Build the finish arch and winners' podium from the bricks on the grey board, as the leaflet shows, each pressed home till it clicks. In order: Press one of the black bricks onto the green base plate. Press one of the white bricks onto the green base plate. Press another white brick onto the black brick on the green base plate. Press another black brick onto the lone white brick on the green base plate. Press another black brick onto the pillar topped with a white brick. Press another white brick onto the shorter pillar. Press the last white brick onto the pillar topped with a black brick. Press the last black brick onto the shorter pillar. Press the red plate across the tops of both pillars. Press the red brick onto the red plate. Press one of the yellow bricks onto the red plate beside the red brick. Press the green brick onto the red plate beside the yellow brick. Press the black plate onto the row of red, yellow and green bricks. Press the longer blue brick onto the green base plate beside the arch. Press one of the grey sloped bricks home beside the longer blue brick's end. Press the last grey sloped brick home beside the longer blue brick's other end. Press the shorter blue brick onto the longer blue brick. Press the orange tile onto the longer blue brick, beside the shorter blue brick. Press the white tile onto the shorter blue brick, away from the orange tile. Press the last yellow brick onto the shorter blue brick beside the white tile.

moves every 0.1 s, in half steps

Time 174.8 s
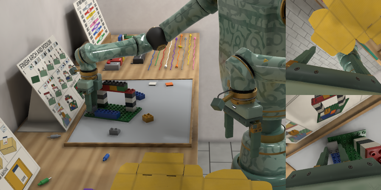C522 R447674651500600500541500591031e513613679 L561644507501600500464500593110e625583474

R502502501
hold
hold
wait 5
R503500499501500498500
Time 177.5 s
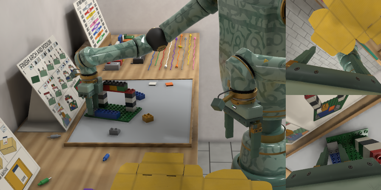C522 R448677651503600501541498591031e513614678 L561644507501600500464500593110e625583474

hold
hold
R500494500500498500500
R501478498500490500500
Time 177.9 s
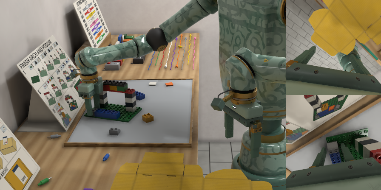C522 R448677651503600501541498591048e513614678 L561643507501600500464500593110e625583474

R503460495500478500500
R511450483500460500500
R517448470500446500500
R522460460502440501500
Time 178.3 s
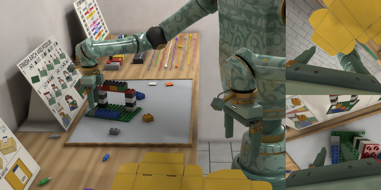C522 R450669648502600501519499598048e512613680 L561643507501600500464500593110e625583474

R527472451502440501500
R532484444500440500500
R531492442498440499500
R531498442500440500500
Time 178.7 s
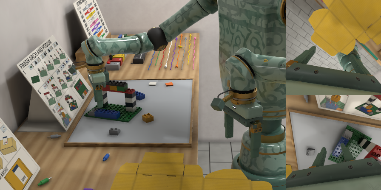C522 R457663635501600502468499595048e513614678 L561644507501600500464500593110e625583474

R532500440500440500500
R534502441500440500500
R532502440500438500500
R531504442500440500500e506514470
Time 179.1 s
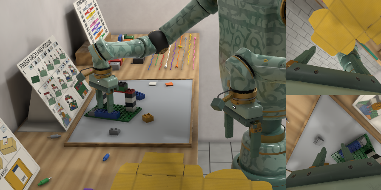C522 R464664622500600501428499570048e513616673 L561644507501600500464500593110e625583474

R530508443498442499500e509514469
R527514449498446499500
R522520460500454500500
R518524473500468500500
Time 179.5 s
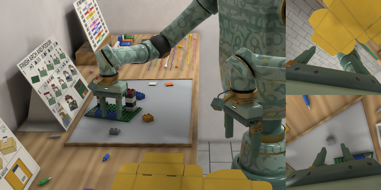C522 R470667611500600500406500535048e515618666 L561644507501600500464500593110e625583474

R509522487499482502500
R504518495
R500512500
R500506500500500500500
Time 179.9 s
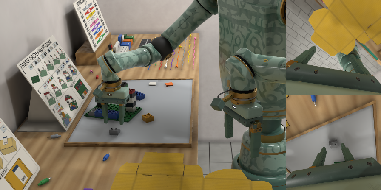C522 R471671609500600500404500527048e516620665 L561644507501600500464500593110e625583474

hold
hold
hold
hold
R500508504
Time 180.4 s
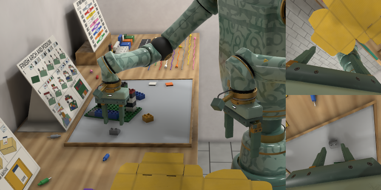C522 R471671609500600500404500527048e516620665 L561644507501600500464500593110e625583474

R502518505
R502524505
R502528501
R500524500
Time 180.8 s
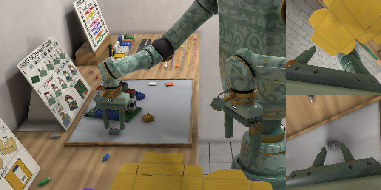C522 R471676610500600500404500527048e517621665 L561644507501600500464500593110e625583474

R500516500
R503508499
R502504501500500500460
R500500500500500500460
